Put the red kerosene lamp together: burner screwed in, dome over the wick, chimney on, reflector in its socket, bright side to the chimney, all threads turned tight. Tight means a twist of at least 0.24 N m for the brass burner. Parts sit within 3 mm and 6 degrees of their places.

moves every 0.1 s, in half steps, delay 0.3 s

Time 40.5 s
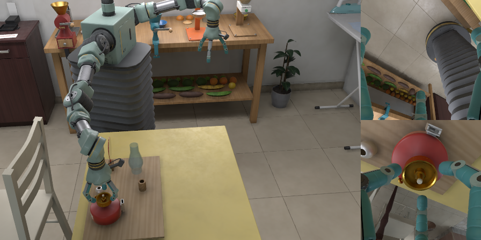C535 R427747482500600500512500401064t500459646i536518646m467521646e395685546 L540695678500600500476500403142t500582647i571459647m429459647e516644744

R488496524502468499500i500501500e475460501
R490494522499472498500e480450497
R492496523501472498500e495436497
R493496525500470500500e507414496
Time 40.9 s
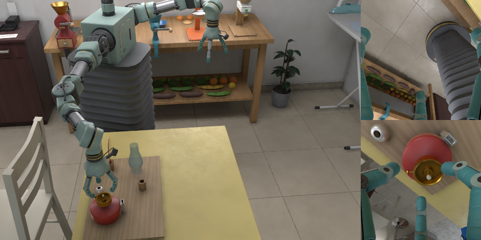C535 R424744486499600500544500410068t500458647i536520647m464521647e386676546 L539695678500600500476500403142t500582647i571459647m429459647e516644744

R489498532500462500500e510408499
R484498538499452498500e509410504
R480498545501440498500
R475502549502430499500
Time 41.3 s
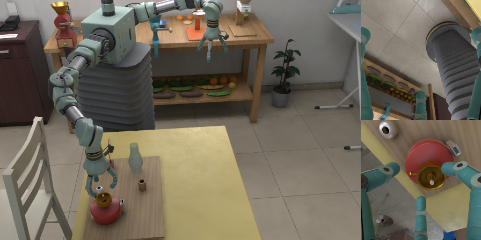C535 R424745489500600500557500418068t500458647i536521647m464521647e385667545 L540696678500600500476500403142t500582647i571459647m429459647e516644744

R475506549500422500500
R477510548500418500500
R479514548500416500500
R480518547502416499500
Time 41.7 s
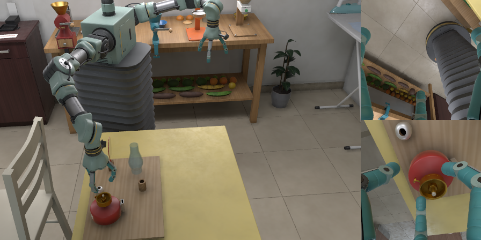C535 R421745496500600500585500447068t500458647i536521647m464521647e385650547 L540696678500600500476500403142t500582647i571459647m429459647e516644744

R481522543500416500500
R484530538500416500500
R486536531500418500500
R490540524500422500500
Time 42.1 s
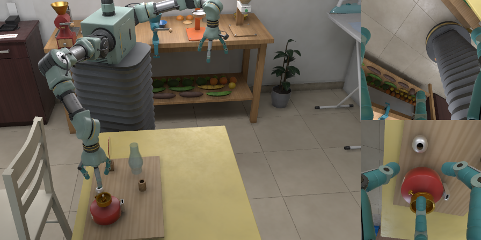C535 R417748503500600500600500490068t500458647i536521647m464521647e383646548 L540696678500600500476500403142t500582647i571459647m429459647e516644744

R492538515500432500500
R496530507500446500500
R497520503500462500500
hold
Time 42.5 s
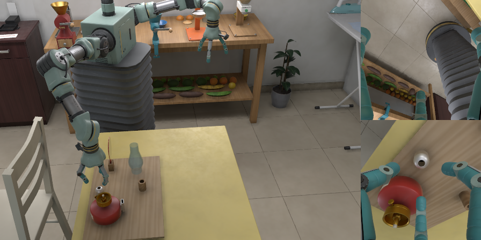C535 R415756509500600500589500545068t500458647i536521647m464521647e381649548 L540696678500600500476500403142t500582647i571459647m429459647e516644744

R499500502500492500500
hold
hold
hold
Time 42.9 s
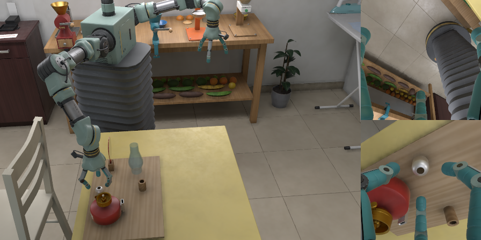C535 R415760509500600501577500564068t500458647i536521647m464521647e381651547 L540696678500600500476500403142t500582647i571459647m429459647e516644744

hold
hold
R497498503
hold
hold
R499496502
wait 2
R498510501t500506500i495497500m504497500
R498524501498500501500t500511500
R498542501t500505500m504497500
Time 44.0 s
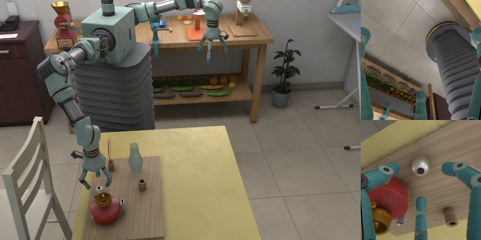C535 R415760509500600501577500564068t500458647i536521647m464521647e381651547 L540696678500600500476500403142t500582647i571459647m429459647e516644744

R498548501498500499500t500506500i495497500m505497500
R499544502i495497500m505497500
R497534503t500503499i497498499m503498499
R497518503t500508498i490494497m510495497
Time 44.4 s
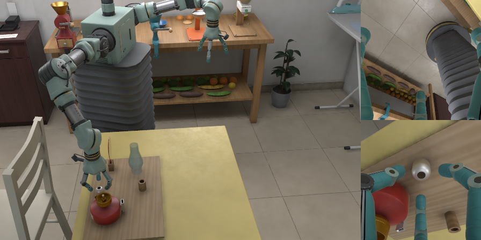C535 R415766509500600500577500564055t500466647i531518647m468518647e382657547 L540696678500600500476500403142t500582647i571459647m429459647e516644744

Rt500500499i499500500m501499500
Rt500499501
Rt500496501
hold
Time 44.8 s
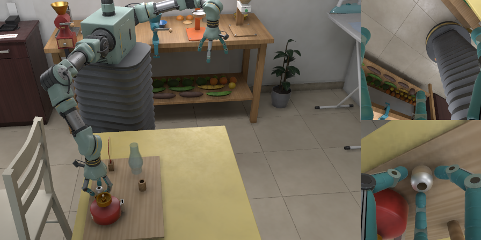C535 R415771509500600500577500564040t500472645i524514645m476514645e382661546 L540696678500600500476500403142t500582647i571459647m429459647e516644744

Rt500504500i496498500m504498500
Rt500512500i490494500m511494500
Ri490494500
Rt500503499i495497498m505498498
Rt500505497i491495496m509495496
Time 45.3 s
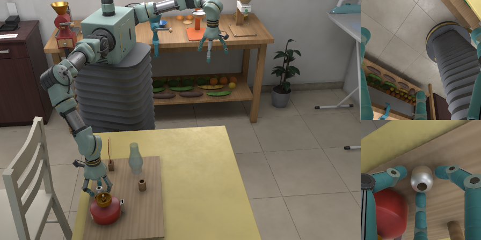C535 R415771509500600500577500564043t500471647i525515647m474515647e382661546 L540696678500600500476500403142t500582647i571459647m429459647e516644744

Rt500510495i486492493m513492493
R499494502
R499484502
R499472502
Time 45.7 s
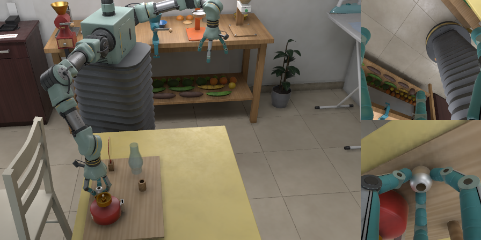C535 R415771509500600500577500564029t500477646i520511646m481511646e382661546 L540696678500600500476500403142t500582647i571459647m429459647e516644744

R499452502
R501434498
R506414486
R512404471
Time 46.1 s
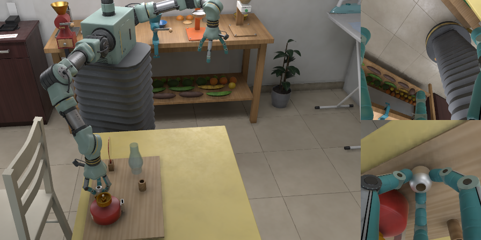C535 R415769509500600500577500564028t500478646i519511646m481511646e382658546 L540696678500600500476500403142t500582647i571459647m429459647e516644744

R519404451
R525412436
R529432433
R528450438e515564487
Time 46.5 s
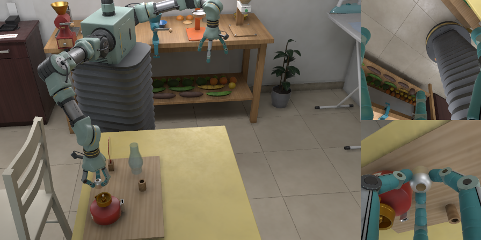C535 R416754505500600499577500564028t500478646i518511646m481511646e382649548 L540696678500600500476500403142t500582647i571459647m429459647e516644744

R525462443e513596486
R519472451
R507480460t500510496i490493495m511491494
R502488470
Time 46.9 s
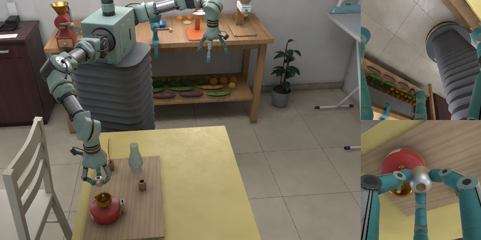C535 R422743493500600500577500564027t500478646i518510646m481511646e384658546 L540696678500600500476500403142t500582647i571459647m429459647e516644744

R505492476
R511500482
R511510488
R507516494
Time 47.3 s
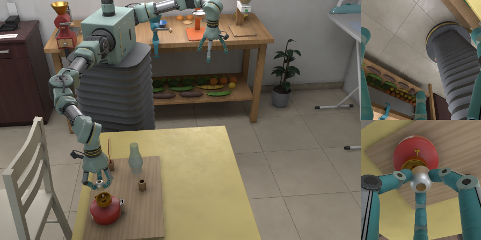C535 R424740485501600500577499564027t500478646i518510646m481511646e388676545 L540696678500600500476500403142t500582647i571459647m429459647e516644744

hold
hold
hold
hold
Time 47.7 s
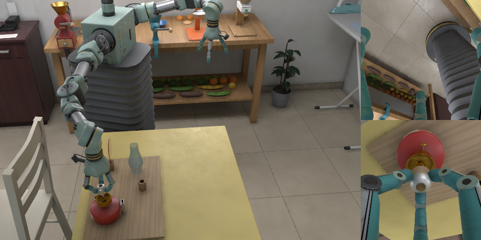C535 R426742482500600500577500564027t500478646i518510646m481510646e395680545 L540696678500600500476500403142t500582647i571459647m429459647e516644744

R497496505500500500500
Ri489494495m510491495
hold
hold
